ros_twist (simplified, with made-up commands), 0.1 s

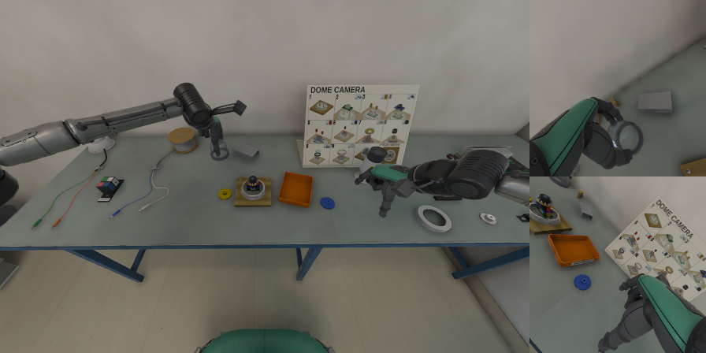R 494 -292 779, 1 0 -100, 97 26 1, 66, tips 15 -8 124, 15 102 125, 6 44 74, -10 40 66, -22 39 59. L 683 157 809, 1 0 -100, -99 -14 -1, 49, tips 15 -11 125, 24 -76 126, 6 -75 125, -10 -43 56, -22 -42 51. Base. Head 0 32. Camera 203 0 1177, 68 0 -74, 0 -100 0

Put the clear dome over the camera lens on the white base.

right_twist: {linear: {x: 0.000, y: 0.000, z: 0.000}, angular: {x: 0.00, y: 0.00, z: 0.00}}
right_gripper: {position: 0.066}
right_thumb: {thumb_x: 0.000, thumb_y: 0.000, thumb_z: 0.000}
right_index: {index_x: 0.000, index_y: 0.000, index_z: 0.000}
right_middle: {middle_x: 0.000, middle_y: 0.000, middle_z: 0.000}
right_ring: {ring_x: 0.000, ring_y: 0.000, ring_z: 0.000}
right_little: {little_x: 0.000, little_y: 0.000, little_z: 0.000}
left_twist: {linear: {x: -0.158, y: -0.150, z: 0.048}, angular: {x: -0.08, y: 0.04, z: -0.24}}
left_gripper: {position: 0.035}
left_thumb: {thumb_x: 0.000, thumb_y: 0.000, thumb_z: 0.000}
left_index: {index_x: 0.000, index_y: 0.000, index_z: 0.000}
left_middle: {middle_x: 0.000, middle_y: 0.000, middle_z: 0.000}
left_ring: {ring_x: 0.000, ring_y: 0.000, ring_z: 0.000}
left_little: {little_x: 0.000, little_y: 0.000, little_z: 0.000}
cmd_vel: {linear: {x: 0.000, y: 0.000}, angular: {z: 0.00}}
head: {pan: 0.00, tilt: 0.00}
